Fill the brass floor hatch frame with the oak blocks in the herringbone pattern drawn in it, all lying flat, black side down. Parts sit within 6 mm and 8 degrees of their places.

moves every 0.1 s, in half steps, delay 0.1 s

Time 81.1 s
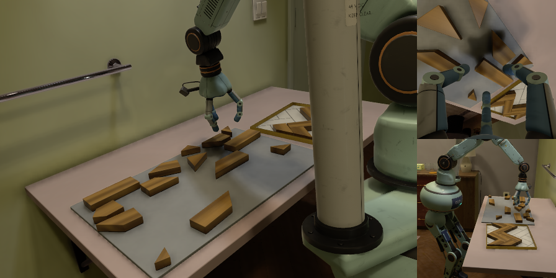C524 R502589497513599509549486586076t500453647i540523647m461523647e534471438

R445500420497468503500
R434500405496464505500
R430500400496462505500i501500500
R429500401495460503500
R429500401495460503500
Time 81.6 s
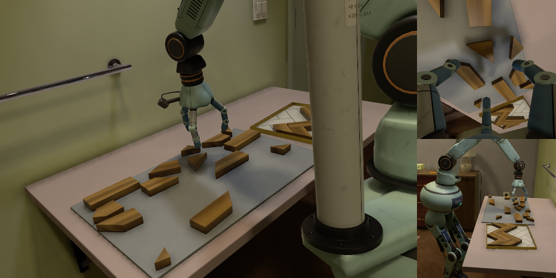C524 R487589475507599510523489597104t500440647i551530646m448530647e528466428

R429500398495460503500
R430500400495462503500
R429504401493460502500
R429512404493460502500
R431518402493462502500
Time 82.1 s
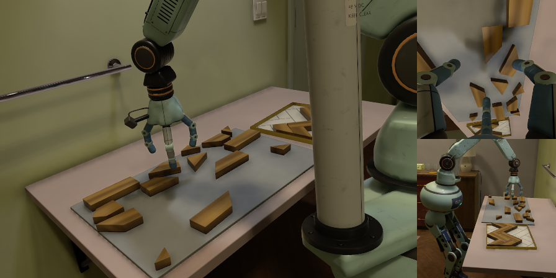C524 R469589451503600508489492599104t500440647i552530646m448530647e519464416

R429524401493462502500
R431526402493462502500
R437530410494464500500
R445530422494468500500
R456528440496476502500
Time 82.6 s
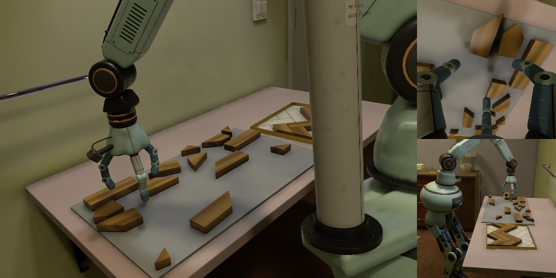C524 R449595422500600503452498588104t500440647i552530646m448530647e507470406

R469522456496482502500
R482516475497490500500
R490512487499494502500
hold
R498502499500500500500
